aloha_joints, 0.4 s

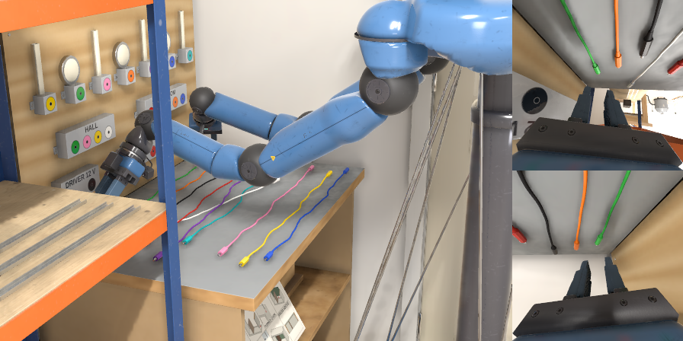R joints -5 47 60 -42 -90 65, 747 -311 79, 28 -65 -71, 92 40 0, 28. L joints -9 49 57 -44 -93 70, 744 263 80, 26 66 -71, -93 37 0, 27. Torso joints 491. Base. Camera -216 1583 690, 37 -87 -32, -92 -39 -2
[-0.163, 0.857, 0.997, -0.767, -1.623, 1.221, 0.28, -0.081, 0.826, 1.052, -0.735, -1.569, 1.126, 0.30, 0.491, 0.000, 0.000, 0.000]

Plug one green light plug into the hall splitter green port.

[-0.166, 0.904, 0.893, -0.773, -1.608, 1.284, 0.28, -0.084, 0.864, 0.972, -0.745, -1.559, 1.177, 0.30, 0.491, 0.000, 0.000, 0.000]
